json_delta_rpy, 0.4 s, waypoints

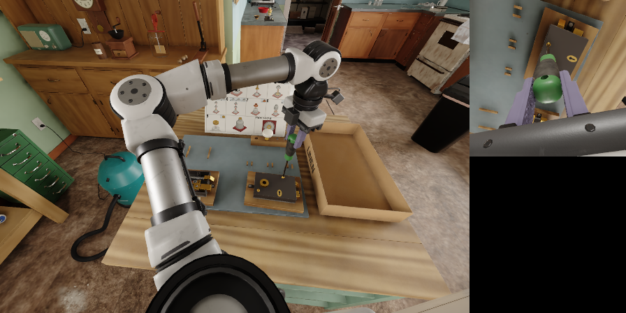R 612 -277 251, 1 0 -100, -98 -21 -1, 31. Base. Camera 248 -17 614, 67 -14 -73, -21 -98 0

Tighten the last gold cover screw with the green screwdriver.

{"arm": {"position": {"x": -4.9, "y": -1.7, "z": 0.4}, "rotation": {"roll": -0.7, "pitch": 0.5, "yaw": 54.1}, "grip": 0.20}, "base": {"forward": 0.1, "left": 0.0, "turn_left": 0.0}}
